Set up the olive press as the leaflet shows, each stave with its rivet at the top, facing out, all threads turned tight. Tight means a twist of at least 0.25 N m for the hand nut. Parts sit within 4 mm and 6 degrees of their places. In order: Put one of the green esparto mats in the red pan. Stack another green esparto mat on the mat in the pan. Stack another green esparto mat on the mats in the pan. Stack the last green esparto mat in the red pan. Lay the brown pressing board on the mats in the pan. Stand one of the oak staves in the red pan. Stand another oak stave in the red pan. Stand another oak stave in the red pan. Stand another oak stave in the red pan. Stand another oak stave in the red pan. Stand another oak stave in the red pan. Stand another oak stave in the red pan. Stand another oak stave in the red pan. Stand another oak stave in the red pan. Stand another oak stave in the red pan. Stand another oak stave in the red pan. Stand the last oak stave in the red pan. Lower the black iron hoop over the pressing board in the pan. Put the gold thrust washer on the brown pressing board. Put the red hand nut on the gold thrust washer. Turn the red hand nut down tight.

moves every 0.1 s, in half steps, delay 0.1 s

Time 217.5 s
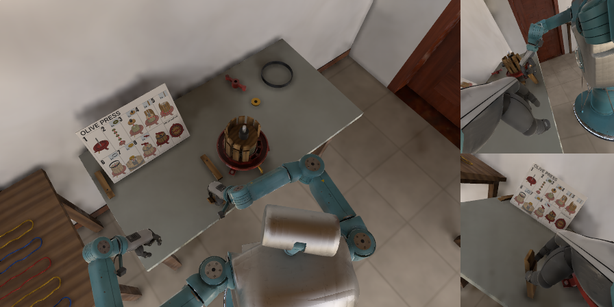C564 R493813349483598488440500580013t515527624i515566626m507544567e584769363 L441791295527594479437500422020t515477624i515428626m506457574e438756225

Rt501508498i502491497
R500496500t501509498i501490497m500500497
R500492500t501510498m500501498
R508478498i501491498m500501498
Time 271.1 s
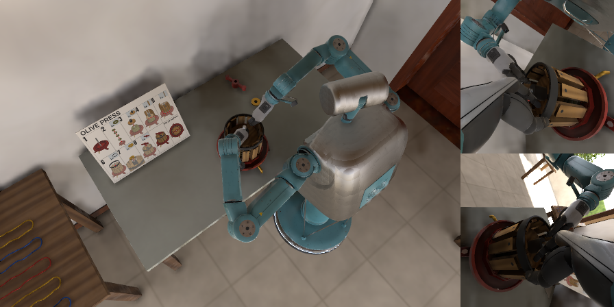C564 R536792431474594524437502422013t515528624i515567625m506544574e617744486 L514792404473594523438501422013t515473624i515432625m507457575e520769309

R494512493t501516496 L505516505
R496506493 L505508505502500500500t501483496
Lt501484496
R499498496500500502500t501516496 L504500501
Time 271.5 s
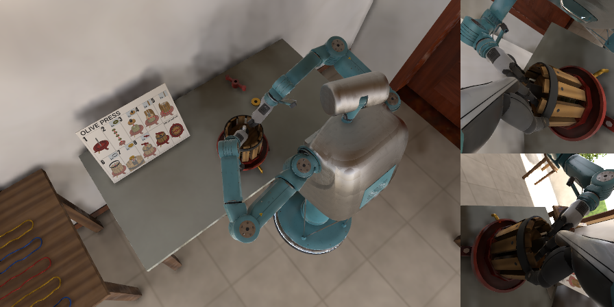C564 R536794431474594524438503422013t515527624i515567625m506544574e616745486 L514795404473593523438502421013t514473625i515432625m507457575e521770309

R500498500 L500502498
R503498504t501515496 L497502495t502485496
R505500505t501513496 L497500495t502487496
R507500505t500510497 L496500493t502490497
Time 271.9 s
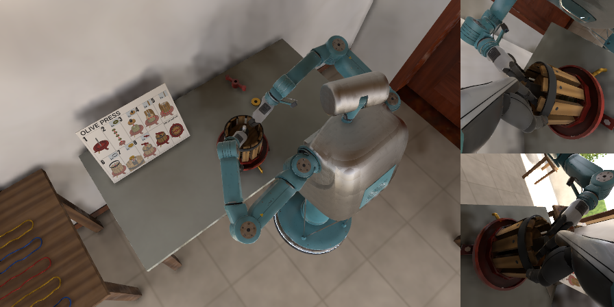C564 R537795432474593524437503422008t516533623i515567625m506544574e617745487 L513795403473593523438502422007t515467623i515432625m507457575e522770308

R507498505t500507498 L496500493t502493498
R505494505t500504499 L497496495t501496498
R500486502t500501499 L500488498t500500499
R500472500t500498500 L500474500t500503500
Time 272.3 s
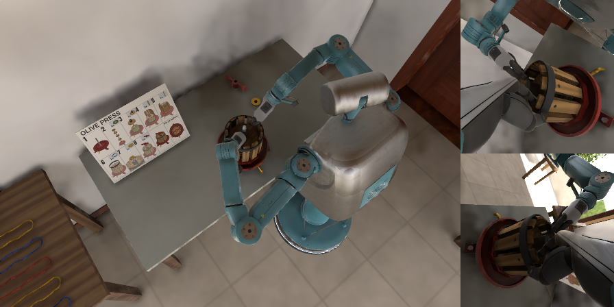C564 R538793433474593524438502422004t516537622i515567625m506544574e619744488 L512794401474594524438502422003t516463622i515432625m507457575e522771307

R500456500t500496501 L500456500t499505501
R500444502t500493502 L500444500t499507502
R500438500t500492502 L502438500t499508502
R500446500e504472491 L500446500
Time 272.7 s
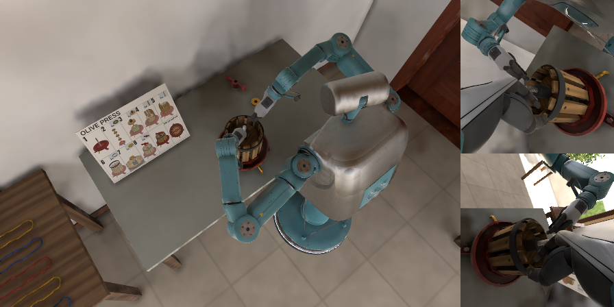C564 R538782433474593524438502422010t515530624i515567625m506544574e619740487 L512783401473593524438502422011t515470623i515432625m507457575e519769311

R500462498 L500462500
R500478500t500498500 L500478500
R500490500
hold
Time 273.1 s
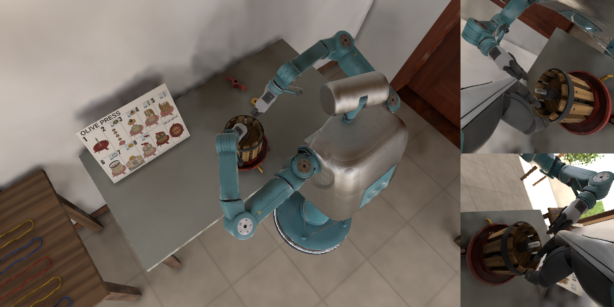C564 R538777433474593524438503422014t515527624i515567625m506544574e620737486 L512778401474594524438502422013t515473624i515432625m507457575e517768313

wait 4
R500502498
hold
hold
hold
Lt500502501i500498501
Lt500510502i499489502
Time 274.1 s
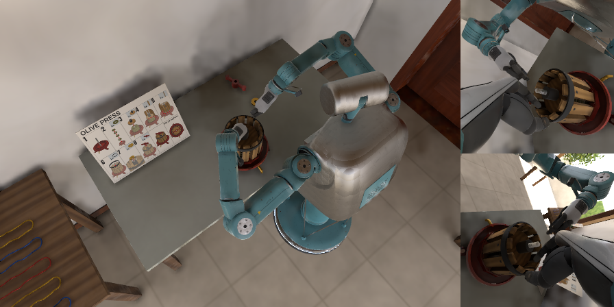C564 R538777433474593524438503422014t515526624i515567625m506544574e620737486 L512778401474594524438502422014t515473624i515432625m507457575e517768313

Lt500523502i499478502
Lt500530499i500469498
Lt501526498i501475497
Lt500518497i501485497
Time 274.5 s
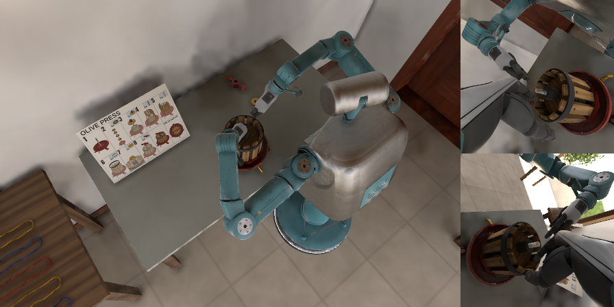C564 R538777433474593524438503422014t515526624i515567625m506544574e620737486 L512778401474594524438502422053t515499626i515404626m507457575e517768313

Lt500509498
hold
hold
R517500515497504496500
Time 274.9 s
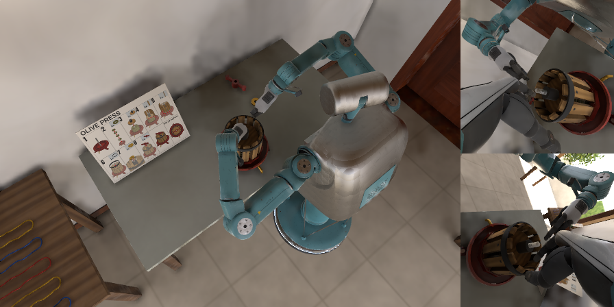C564 R538777433474593524438503422014t515526624i515567625m506544574e620737486 L512778401474594524438502422071t515512623i515395624m507457575e517768313

R536500533495510495500
R558500553490518492500
R573502565487522488500e572498552
R580502571487524486500e582500552
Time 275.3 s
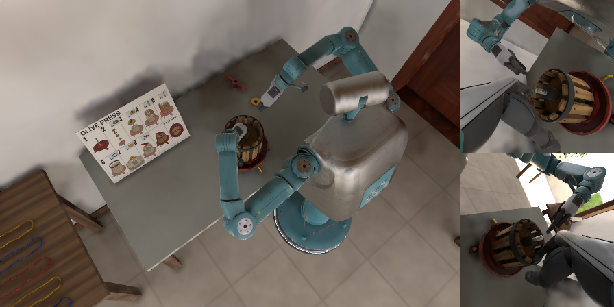C564 R549777443481596521429501429014t515526624i515567625m506544574e630738495 L512778401474594524438502422071t515512623i515395624m507457575e517768313

R582504573487524488500e588506549
R582506573485524489500e589514545
R582506573485524489500e594518540
R582506573485524489500e592522532
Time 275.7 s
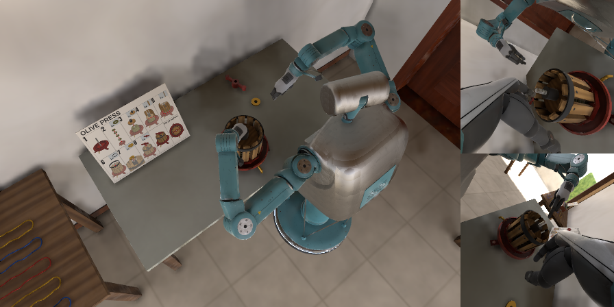C564 R564778456491599514419501441014t515526624i515567625m506544574e645739502 L512778401474594524438502422071t515512623i515395624m507457575e517767312

R582506573485524489500e597526527
R581508573483522489500e602526520
R581508573484522491500
R582510573484524491500
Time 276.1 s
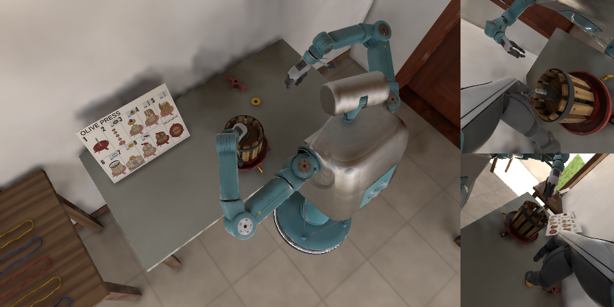C564 R582780471499600504411501455014t515526624i515567625m506544574e666744508 L512778401474594524438502422071t515512623i515395624m507457575e517768312

R582510573484524493500
R583510575484524493500
R582512573482524493500e592528481
R582514573483522495500e587524474
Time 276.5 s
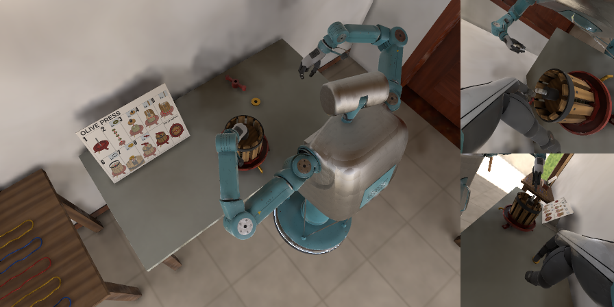C564 R602782488503599489403500474014t515526624i515567625m506544574e692753507 L512778401474593524438502422071t515512623i515395624m507457575e517767312

R582516573483522495500 Le498504500
R582516573483524497500 L500500500
R581518573483524497500
R582520573483522497500
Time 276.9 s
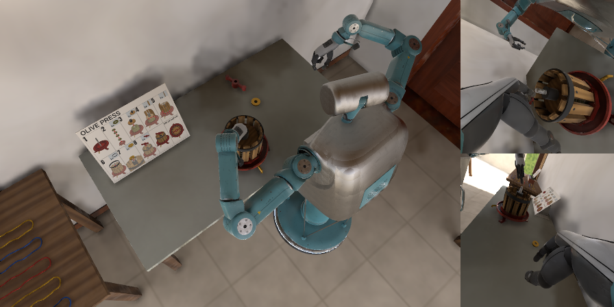C564 R617785502502597478401500489014t515526624i515567625m506544574e705759502 L512778401474594524438502422071t515512623i515395624m507457575e517768313

R582524569483522497500
R565522558487520499500
R545518542492514500500
R524510519
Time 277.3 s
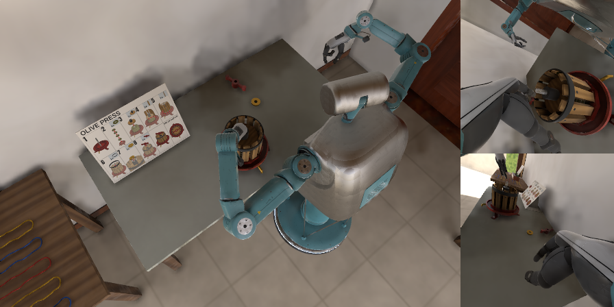C564 R633790515498594467400500504014t515526624i515567625m506544574e716763495 L512778401474593524438502422071t515512623i515395624m507457575e517768313

R507504507498502500500
hold
hold
hold
B499502498
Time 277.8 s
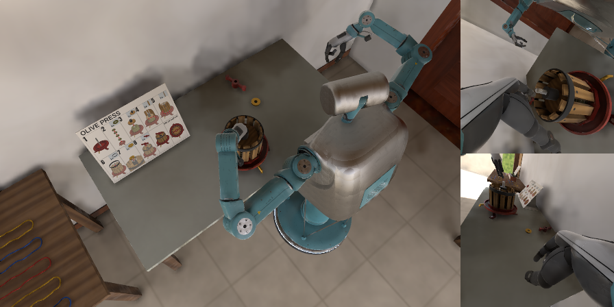C564 R634791516498594466400500505014t515526624i515567625m506544574e716764495 L512778401474594524438502422071t515512623i515395624m507457575e517768313

B497506490
B494513480
B492520470
R500498498 B489527460
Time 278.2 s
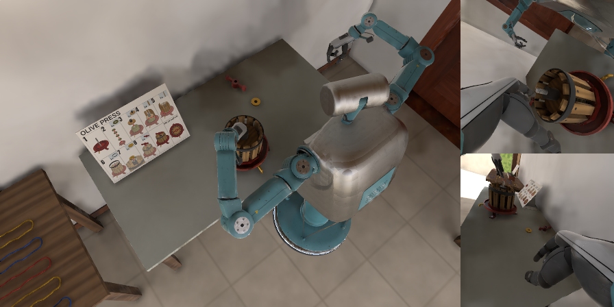C564 R637791514497594466400500508014t515526624i515567625m506544574e718764490 L512778403474594524436502424071t515512623i515395624m507457575e514768314

B487533451
B485538443
B484542437
B483546431
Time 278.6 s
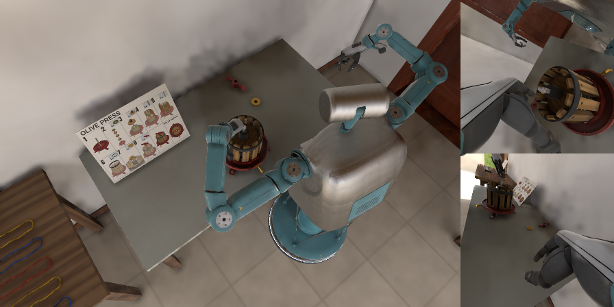C564 R651790497491594467403499525014t515526624i515567625m506544574e728764456 L509778409479594528424502436071t515512623i515395624m507457575e493768323

B482549427
B481552423
B481553422
B481552421
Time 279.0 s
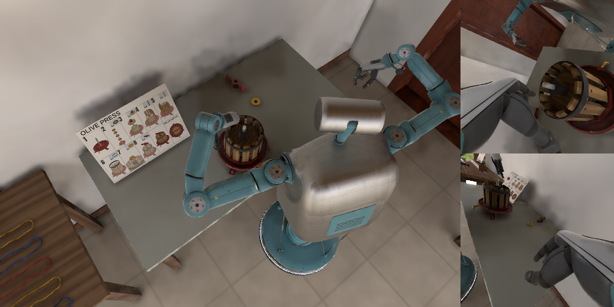C564 R663791476484594469410499544014t515526624i515567625m506544574e731764424 L506778418485594532412502452071t515512623i515395624m507457575e476768334

B481551423
B482550425
B483548429
B483544434
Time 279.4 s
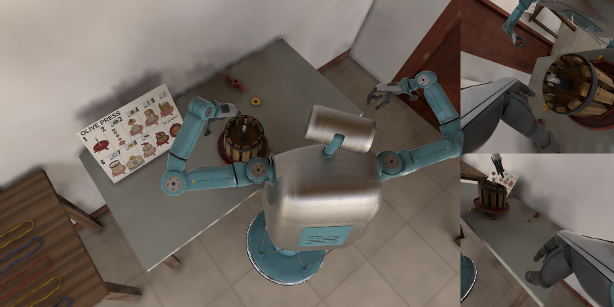C564 R672790447478594474423499564014t515526624i515567625m506544574e725764382 L506778428493594535403502474071t515512623i515395624m507457575e456768354

B485539441
B487534449
B489528457
B491522466
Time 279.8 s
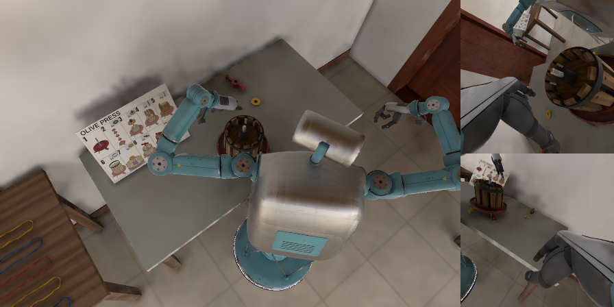C564 R674790423473594479437499578014t515526624i515567625m506544574e712764345 L507778437500594535400502494071t515512623i515395624m507457575e443768376

B493515476
B496509487
hold
hold
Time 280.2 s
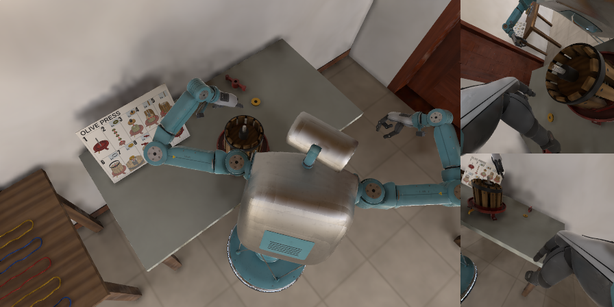C564 R673790415472594481442499582014t515526624i515567625m506544574e708764337 L508778440502594535400502500071t515512623i515395624m507457575e441768381

hold
hold
hold
hold
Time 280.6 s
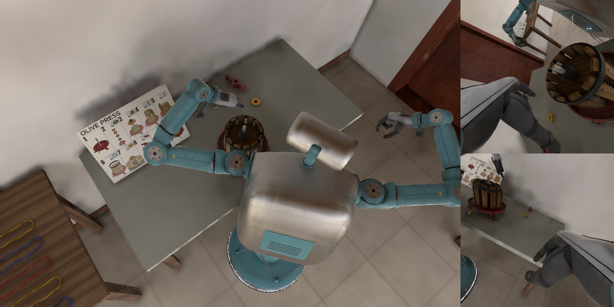C564 R673790415472594481442500582014t515526624i515567625m506544574e708764338 L508778440502593535400502500071t515512623i515395624m507457575e441768381

L514504518496494501500t500499500i500501500
L528508537492486500500t500493501i500507501
L543518559485478499500t500488501i500511501
L554526573481474498500t500487500i500515497
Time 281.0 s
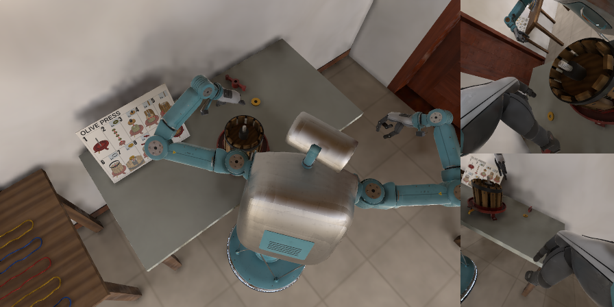C564 R673790415472594481442500582014t515526624i515567625m506544574e708764338 L512779445500595531400502493064t515507624i515400625m507457575e442766385

L559538578481472498500t500488495i500514491
L557546578481470498500t500488488i500507493
L554552575481468496500t500495493i500504492
L551556571482468493500t500498495
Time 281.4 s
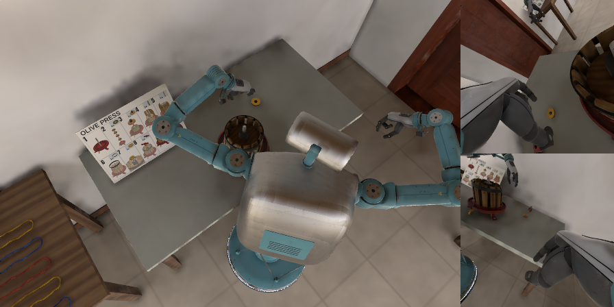C564 R673790415472594480442500582014t515526624i515567625m506544574e708764338 L523787460496599516404501473039t515490617i515416617m507457575e448762403

L549562568482470491500t500498499i500502499m500500499e538496557
L546568566482470491500t498499497i500500499e537502552
L542572563484468491500t500499497
L539578559483468489500t500500498
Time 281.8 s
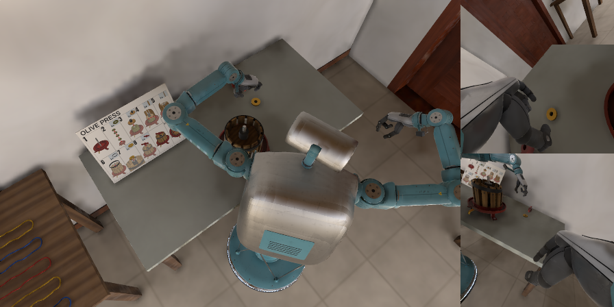C564 R673790415472594481442500582014t515526624i515567625m506544574e708763338 L534801474500600501412500452036t514489613i515418614m507457574e457762416

L536582554485470489500m500500501
L533586548485470489500
L527590543485468487500
L523590540487468486500e527530523
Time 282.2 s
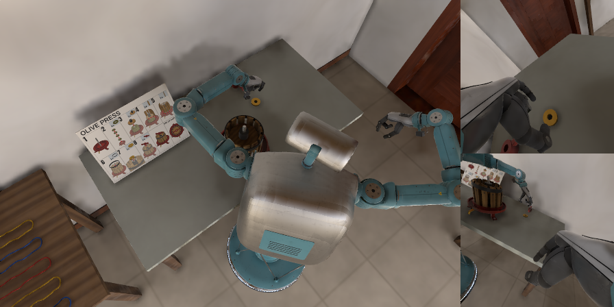C564 R673791415472594481442500582014t515526624i515567625m506544574e708763338 L542820485510599489427500432036t515488612i516418613m507457575e466768426

L516576529489474488500e522524516
L510556520494482491500
L504530509497490495500
hold
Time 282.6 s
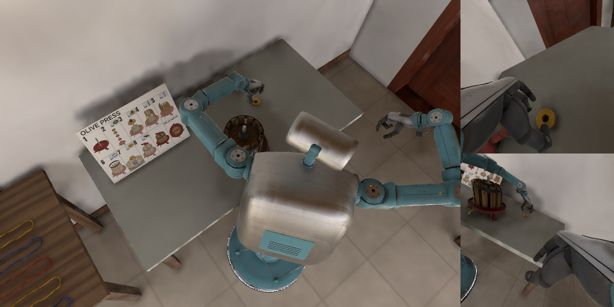C564 R673790415472594481442500582014t515526624i515567625m506544574e708763338 L545833490518597485437500422036t515488612i516418613m507457575e470773429

hold
L500500500
hold
L500508500
L500518500
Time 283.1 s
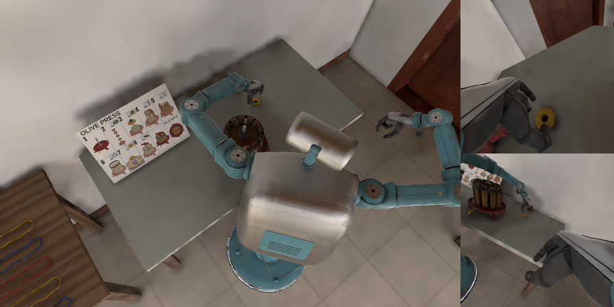C564 R673791415472594481442500582014t515526624i515567625m506544574e708763338 L545833490519597485438500422036t515488612i516418613m507457575e470773429

L500530500
L500536500
L500534500
L498526500
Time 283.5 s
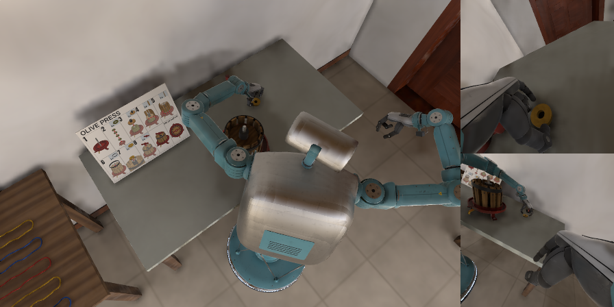C564 R673791415472594481442500582014t515526624i515567625m506544574e708763338 L545839490519597485437500422036t515488612i516418613m507457575e471775429

L498518500
L500512500
L502512498t501495495i501505494
L502514498
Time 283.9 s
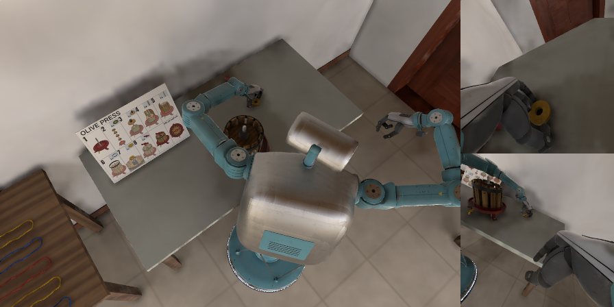C564 R673790415472594481442499582014t515526624i515567625m506544574e708763338 L545841490519597485438500422036t516488611i516418613m507457575e471777429

L502514500t500495496i500504496
L500510500t500495499i500504500
L500510500t499499500i500501500
Lt499497500i500503499m500500499
L500506500t500494499i501505498m500500497
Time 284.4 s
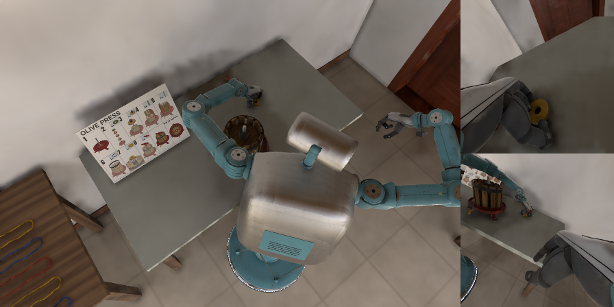C564 R673790415472594481442499582014t515526624i515567625m506544574e708763338 L545843490519597485438500422028t517483607i516424607m507457574e471777429

L500502500t499492499i501507498
L500494500m500500497
L500484500i501508498m500500497
L502470500t500493498m500500497
L502454500t501492498m500500497
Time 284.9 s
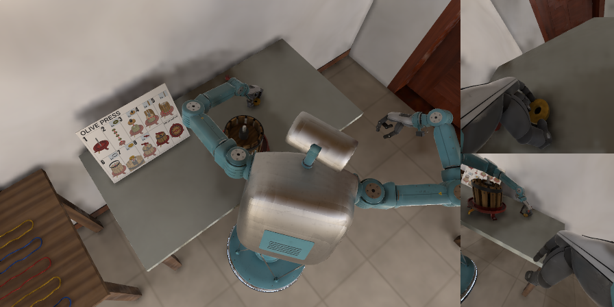C564 R673791415472594480442500582014t515526624i515567625m506544574e708763338 L545841490519597485437500422026t516482607i516424607m507457570e471777429

L500448500m500500497e491474498
L500452500e493474497
L500466500m500500497
hold
